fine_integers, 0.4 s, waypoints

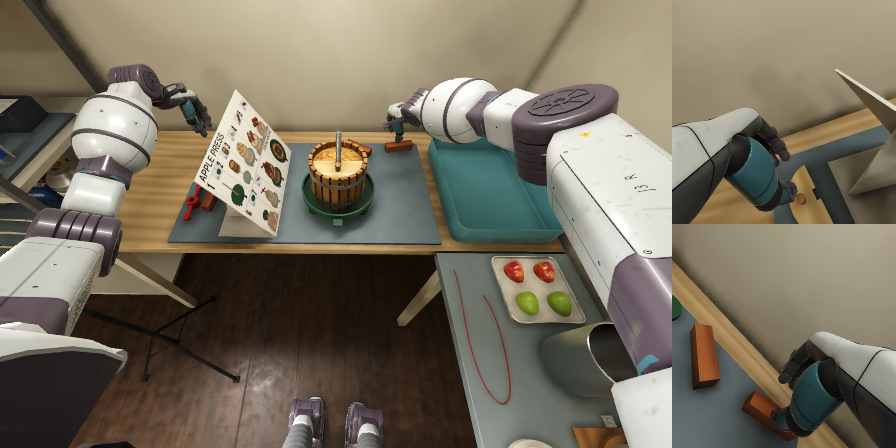R 1014 -138 95, 20 -13 -97, 94 29 16, 40, tips 21 28 153, 30 88 154, 6 88 154. L 864 555 178, 4 -18 -98, -97 -22 0, 34, tips 21 -31 153, 30 -85 155, 6 -86 154. Base. Head 6 56. Camera 130 8 732, 56 6 -83, 11 -99 0
101381,-13796,9506,17383,23251,296,3975,2135,2782,15315,3006,8772,15450,607,8823,15442,86445,55540,17759,23599,-18775,2147,3431,2137,-3069,15308,2980,-8501,15488,565,-8579,15424,0,0,0,1054,9780

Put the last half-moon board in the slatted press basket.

101391,-13808,9522,17383,23252,292,3961,2126,2798,15313,3008,8768,15452,612,8820,15498,86281,55722,4952,23902,-18293,2480,3393,2113,-3010,15304,2979,-8461,15478,569,-8619,15484,15,9,1,1061,9773
